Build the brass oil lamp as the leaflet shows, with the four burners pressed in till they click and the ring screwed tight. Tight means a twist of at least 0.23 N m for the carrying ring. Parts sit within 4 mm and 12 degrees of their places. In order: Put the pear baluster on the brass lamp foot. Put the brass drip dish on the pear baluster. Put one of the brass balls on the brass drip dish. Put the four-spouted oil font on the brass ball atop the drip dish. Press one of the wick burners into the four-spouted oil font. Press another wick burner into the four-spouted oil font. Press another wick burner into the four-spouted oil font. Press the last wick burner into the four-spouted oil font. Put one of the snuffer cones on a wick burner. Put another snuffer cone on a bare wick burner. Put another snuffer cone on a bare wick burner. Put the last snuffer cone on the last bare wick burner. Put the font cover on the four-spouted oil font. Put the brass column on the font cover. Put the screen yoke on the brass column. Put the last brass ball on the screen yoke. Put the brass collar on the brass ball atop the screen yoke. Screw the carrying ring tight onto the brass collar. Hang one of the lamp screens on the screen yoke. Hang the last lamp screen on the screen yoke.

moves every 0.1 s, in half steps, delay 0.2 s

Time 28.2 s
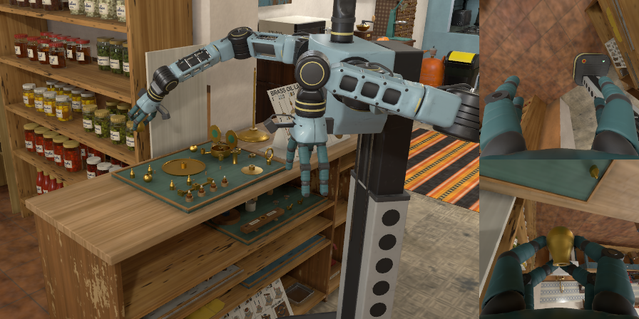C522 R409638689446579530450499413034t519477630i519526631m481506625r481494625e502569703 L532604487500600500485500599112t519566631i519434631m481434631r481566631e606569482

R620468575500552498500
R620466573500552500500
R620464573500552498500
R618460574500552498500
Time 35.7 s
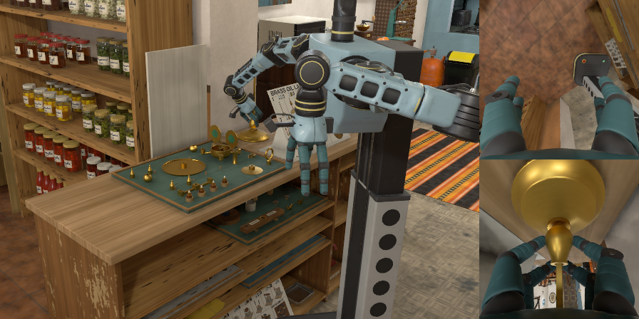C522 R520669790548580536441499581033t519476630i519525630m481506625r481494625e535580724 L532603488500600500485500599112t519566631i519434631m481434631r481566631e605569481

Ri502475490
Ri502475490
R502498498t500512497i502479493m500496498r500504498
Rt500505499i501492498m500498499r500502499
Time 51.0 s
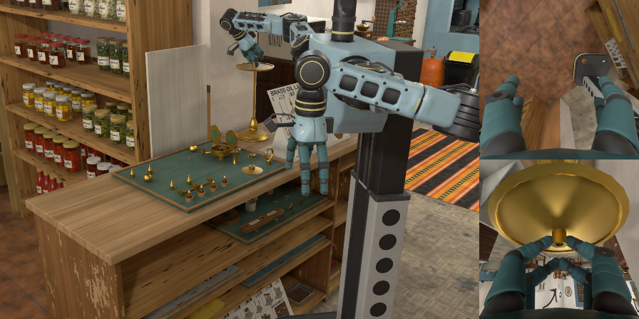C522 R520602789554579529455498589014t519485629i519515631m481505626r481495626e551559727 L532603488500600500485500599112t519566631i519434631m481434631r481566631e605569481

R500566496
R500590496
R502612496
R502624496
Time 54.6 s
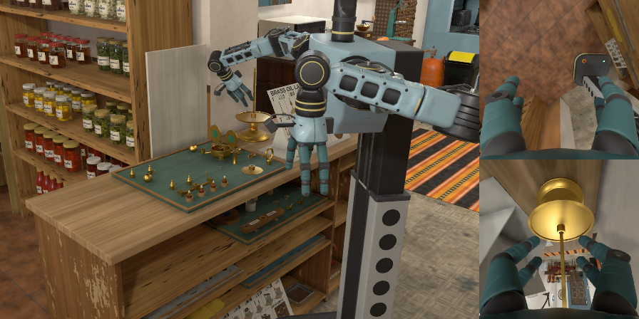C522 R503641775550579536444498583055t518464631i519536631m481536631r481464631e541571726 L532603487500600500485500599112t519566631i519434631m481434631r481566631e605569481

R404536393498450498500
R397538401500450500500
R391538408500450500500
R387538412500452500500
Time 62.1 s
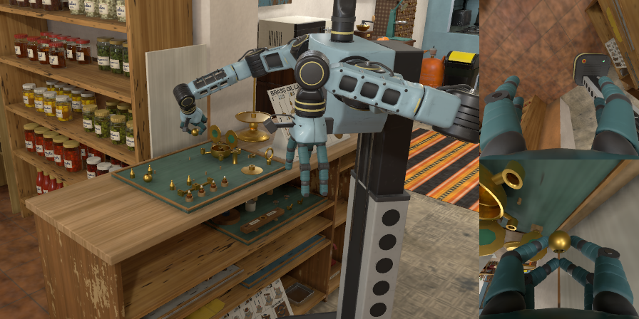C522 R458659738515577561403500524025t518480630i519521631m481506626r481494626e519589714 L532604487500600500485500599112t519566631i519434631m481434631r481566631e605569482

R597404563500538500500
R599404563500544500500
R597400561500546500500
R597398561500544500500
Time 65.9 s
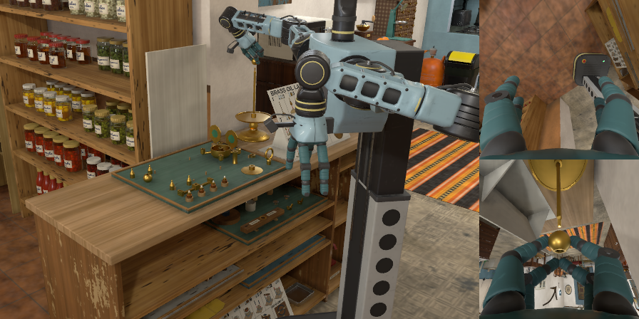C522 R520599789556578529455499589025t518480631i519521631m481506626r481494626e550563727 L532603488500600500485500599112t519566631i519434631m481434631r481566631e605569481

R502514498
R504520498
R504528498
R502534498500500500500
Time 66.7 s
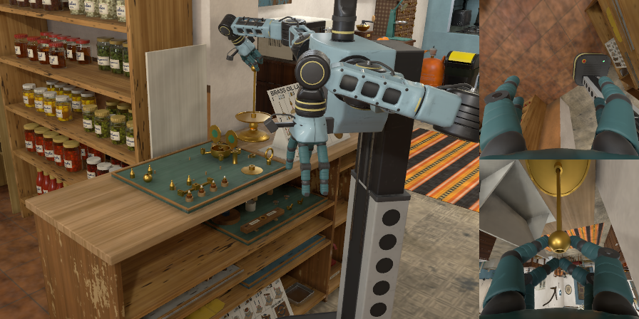C522 R520608789556577529455499589025t518480631i519521631m481506626r481494626e550563727 L532603488500600500485500599112t519566631i519434631m481434631r481566631e605569481

R500616498
R500624498
R500626498
R500620498
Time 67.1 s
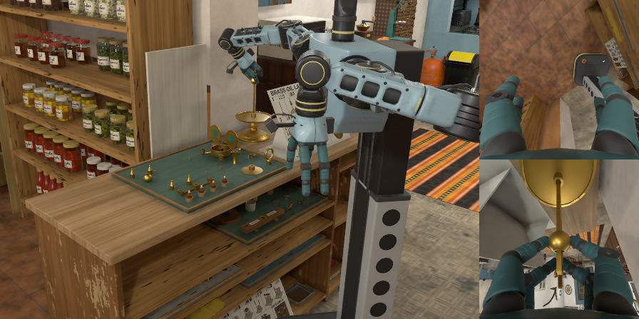C522 R520624789557577529455499589025t518480631i519521631m481506626r481494626e547566727 L532603488500600500485500599112t519566631i519434631m481434631r481566631e605569481

R500608498
R500586498
R500566498
R500544498
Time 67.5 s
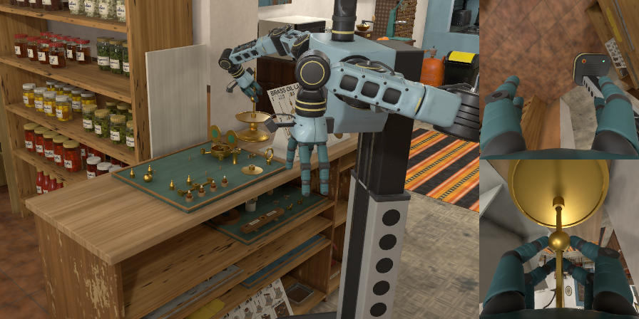C522 R520642789557577529455499590025t518480631i519521631m481506626r481494626e542571726 L532603488500600500485500599112t519566631i519434631m481434631r481566631e605569481

R500528498
R500514498
R500506498
hold
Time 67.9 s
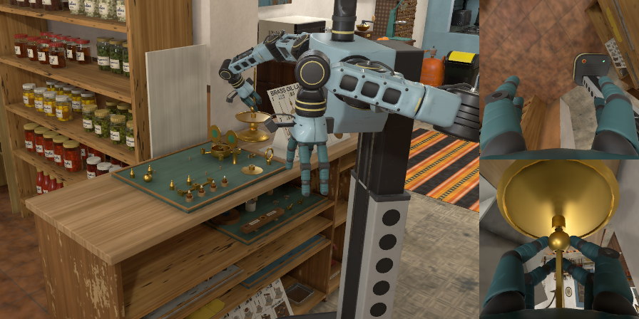C522 R520652789556577529455499589025t518480631i519521631m481506626r481494626e538576725 L532603488500600500485500599112t519566631i519434631m481434631r481566631e605569481

hold
hold
Rt500508498i500487495m500496498r500504498
R500496498t500501500i500501500m500499500r500499500
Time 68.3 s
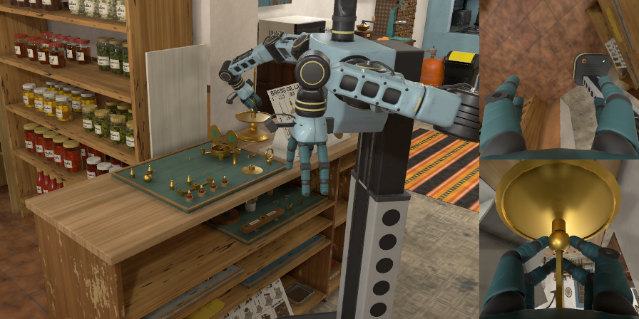C522 R520652789556578529455499589025t518480631i519521631m481506626r481494626e538576725 L532603488500600500485500599112t519566631i519434631m481434631r481566631e605569481

Rt500498500i500502500m500502500r500498500
Rt500496500i500504500m500504500r500496500
R500496496t500490500i500510500m500516502r500485502
R498492496t500478500i500522500m500530504r500470504
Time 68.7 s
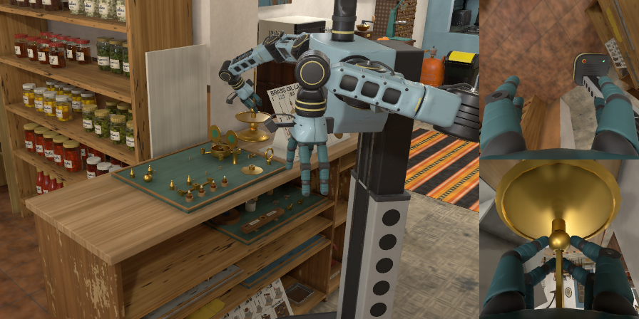C522 R519652789556578529455499589029t518478631i519524631m481507626r481492627e538576725 L532603488500600500485500599112t519566631i519434631m481434631r481566631e605569481

R489482493t500470500i500530500m500540504r500460504
R481470489t501474500i500527500m500537503r500463503
R471456482i500517499m500525500r500475500
R460444477
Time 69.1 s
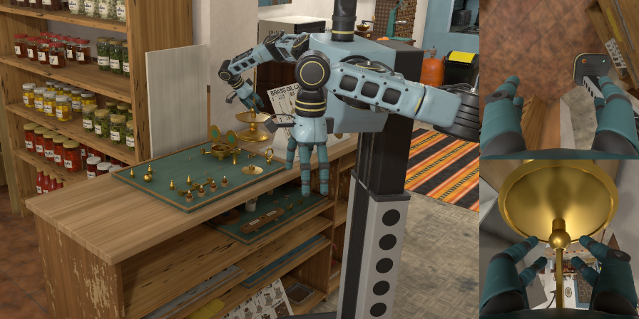C522 R518651789556578529455499589080t518451632i519547632m481540632r481460632e538575725 L532603487500600500485500599112t519566631i519434631m481434631r481566631e605569481

R452434471
R447430464498498502500i500501500m500503500
R444446442497494508500
R442468418493488513500m500501500
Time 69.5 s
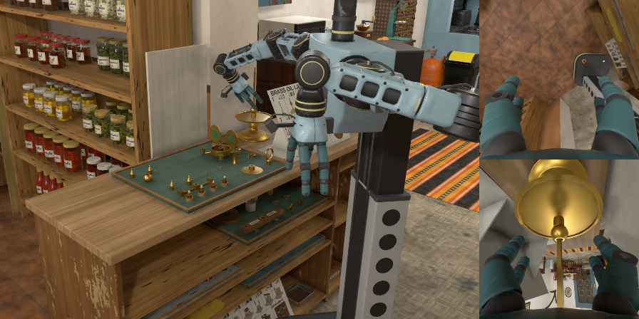C522 R512642785556578529455499589101t519442631i519559631m481558631r481442631e538573725 L532603487500600500485500599112t519566631i519434631m481434631r481566631e605569481

R442496394491484515500
R445516380491482515500
R446534372489480513500
R446544370489478513500
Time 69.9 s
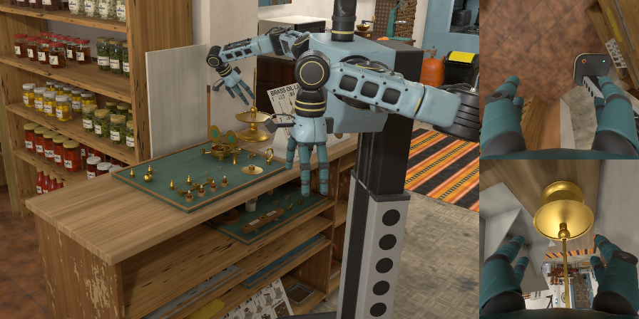C522 R503637775550582530450499587101t519441631i519559631m481559631r481442631e541570726 L532603487500600500485500599112t519566631i519434631m481434631r481566631e605569481

R448550369489476511500
R450552369489474509500
R452554367490476507500
R452554367494478502500
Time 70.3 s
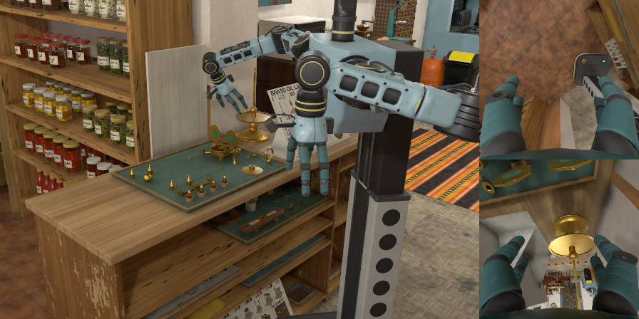C522 R492644752539586532439498579101t519441631i519559631m481559631r481442631e542570726 L532604487500600500485500599112t519566631i519434631m481434631r481566631e605569481

R454558369498482500500
R459564373500486498500
R466570386504490496500
R473574404506494496500e433550465
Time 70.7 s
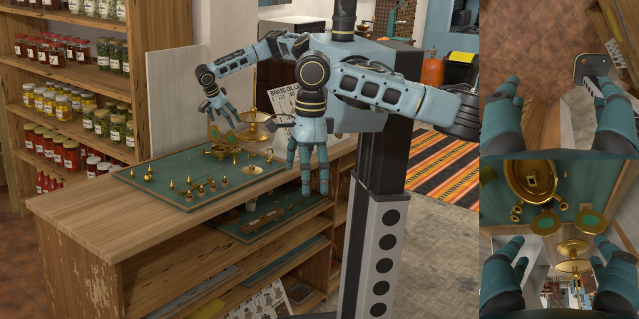C522 R484653732534588534429500571101t519441631i519559631m481559631r481442631e534576724 L532604487500600500485500599112t519566631i519434631m481434631r481566631e605569481

R485566435506496496500e446542468
R493552462504498496500
R501532484
hold
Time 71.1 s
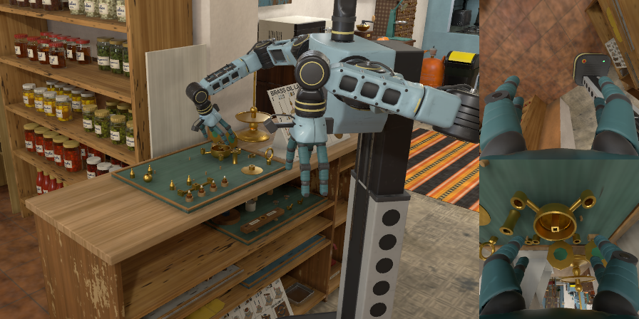C522 R480663718535586538427500568101t519441631i519559631m481559631r481442631e526582719 L532604487500600500485500599112t519566631i519434631m481434631r481566631e605569481

R502506500
hold
hold
hold
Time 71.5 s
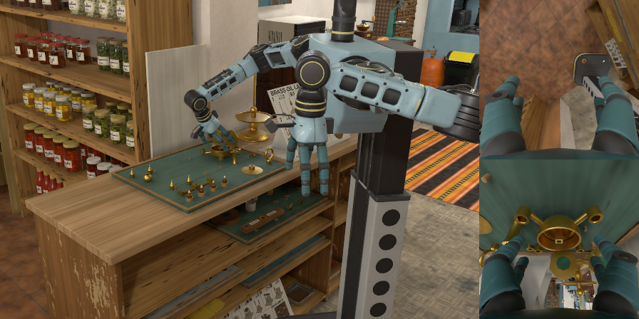C522 R480668716536585538427500568101t519441631i519559631m481559631r481442631e523585718 L532604487500600500485500599112t519566631i519434631m481434631r481566631e605569481

hold
hold
R502498502
hold
R502500502
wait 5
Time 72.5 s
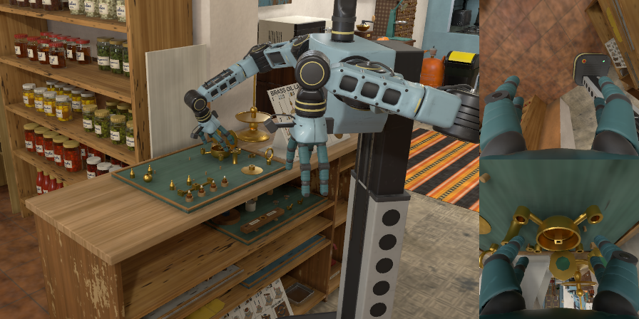C522 R480668716536585538427500568101t519441631i519559631m481559631r481442631e524585718 L532604487500600500485500599112t519566631i519434631m481434631r481566631e605569481

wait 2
R504512502502500500500t500510500i500489500m500490500r500505500
R506526504
R508542505t500503500i500495500m500496500r500505500
R510548505t500502500i500497500m500496500r500505500
R508540505i500498500r500505500
R506530506t500503500i500494501m500494501r500505501
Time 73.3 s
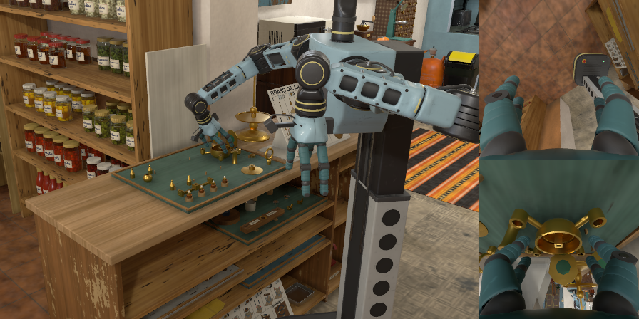C522 R480672717536585539427500568085t519449632i519551631m481551631r481447631e523587717 L532604487500600500485500599112t519566631i519434631m481434631r481566631e605569481

R504516504t500513500i500478500m500478500r500521501
Rt500504500i500493500m500493500r500507500
Rt500497499i500506499m500505499r500497499
Rt500493499i500510499m500507499r500495499
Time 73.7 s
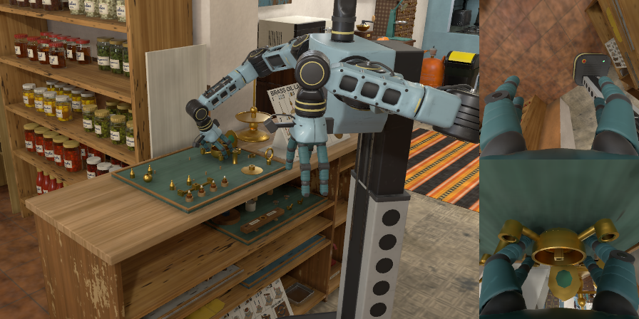C522 R481677718536585539427500568067t519457632i519540632m481543632r481456632e522588716 L532604487500600500485500599112t519566631i519434631m481434631r481566631e605569481

Rm500506499
Rt500499500i500503500m500502500
Rt500513500i500488500m500488500r500511500
Rt500513500i500488500m500488500
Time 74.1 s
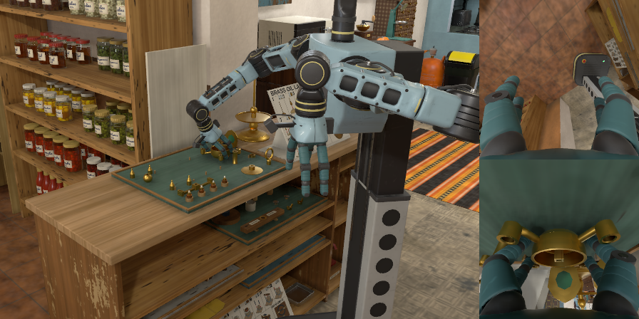C522 R481677717536585539427500568082t519451631i519549631m481549631r481451631e522588716 L532604487500600500485500599112t519566631i519434631m481434631r481566631e605569481

Ri500489500m500489500r500511500
Rt500508499i500487499m500483499r500517499
Rt500521497i500468494m500464494r500535494
Rt500531492i500454485m500450484r500549484
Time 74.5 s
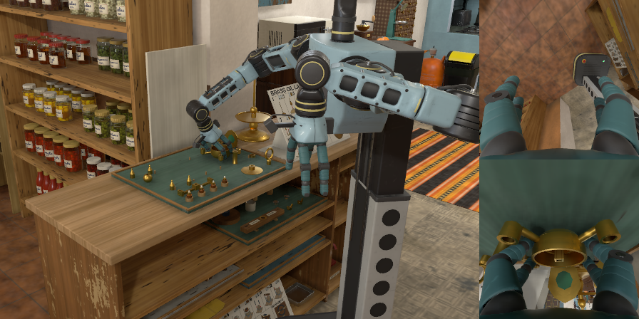C522 R481677717536585539427500568063t519461631i519540631m481543631r481457631e522588716 L532604487500600500485500599112t519566631i519434631m481434631r481566631e605569481

Rr500549485
Rt499529493
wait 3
R502496500
R502492500
R502488500
R502480500
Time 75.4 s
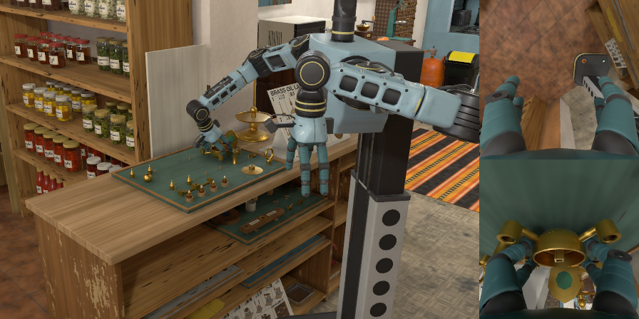C522 R481677717536585539427500568061t520462630i519539631m481542631r481458631e522588716 L532604487500600500485500599112t519566631i519434631m481434631r481566631e605569481

R502472500
R502466498
R500458498
R500454498
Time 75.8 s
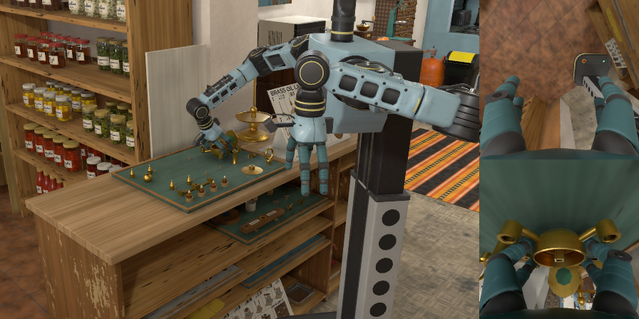C522 R481674718536585539427500568061t520462630i519539631m481542631r481458631e523587717 L532603488500600500485500599112t519566631i519434631m481434631r481566631e605569482

R502456498
R502462498
R502470498
R502478498
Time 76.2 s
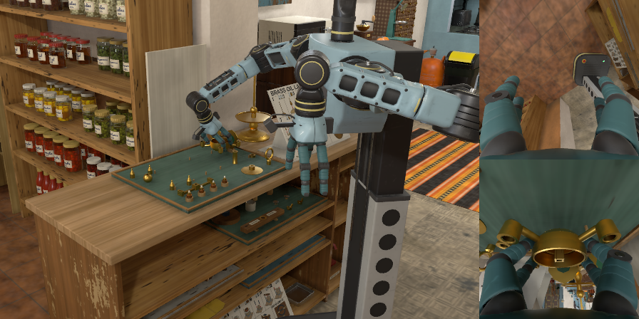C522 R481669718536585539427500568061t520462630i519539631m481542631r481458631e525585718 L532603487500600500485500599112t519566631i519434631m481434631r481566631e605569481

hold
hold
hold
hold
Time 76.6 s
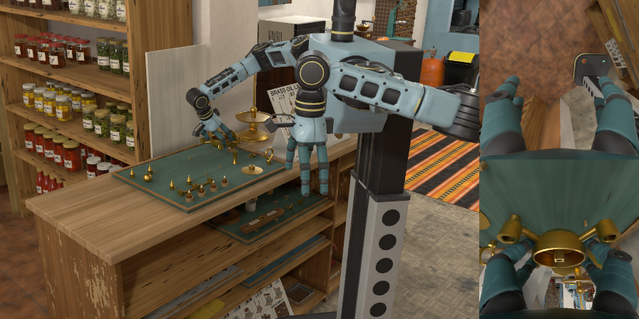C522 R481666718536585539427500568061t520462630i519539631m481542631r481458631e525584719 L532603488500600500485500599112t519566631i519434631m481434631r481566631e605569481

R502494498
hold
hold
R502494496
hold
hold
R502494498
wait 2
R496472498
R490448499
R488418505
R493402519
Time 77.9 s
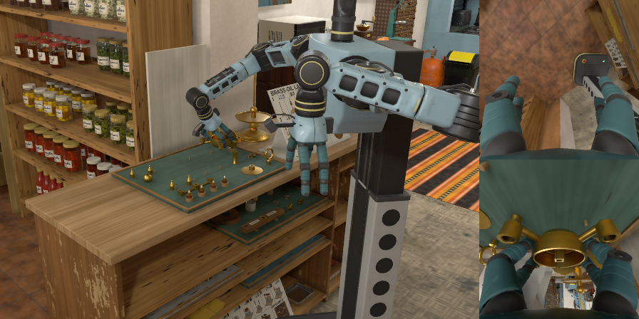C522 R481664717536585539427500568061t520462630i519539631m481542631r481458631e526583719 L532603488500600500485500599112t519566631i519434631m481434631r481566631e605569481

R513390537500498500500
R538386555
R559386568i501456485m501452484r501547485
R572390575i501456485m501452484r501547485
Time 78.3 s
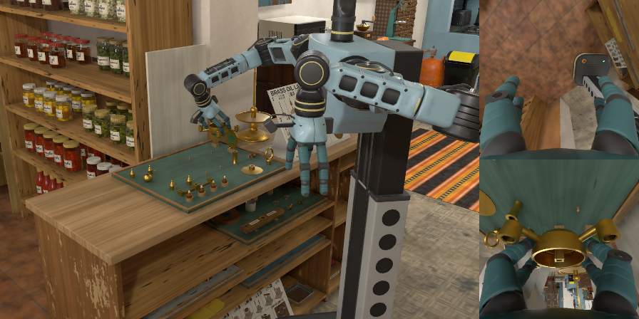C522 R480649721535585539426500568061t520462630i519539631m481542631r481458631e531576723 L531604487500600500485500599112t519566631i519434631m481434631r481566631e605569482

R578394577500500500500i501456485m501452484r501547485
R580398578i501456485m501452484r501547485e599448515
R580400580i501456485m501452484r501547485e599454507
R580402582i501456485m501452484r501547485e598462501
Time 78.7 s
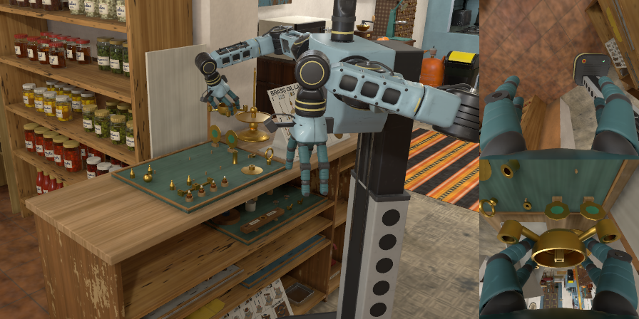C522 R490634731535585539426499567061t520462630i519539631m481542631r481458631e543569726 L532603488500600500485500599112t519566631i519434631m481434631r481566631e605569482

R580404584500498498500i501456485m501452484r501547485e594464495
R580404584i501456485m501452484r501547485e585452488
R577404587i502456485m501452484r501547485e575438480
R573404589502500500500i502456485m502452484r502547485e562426473
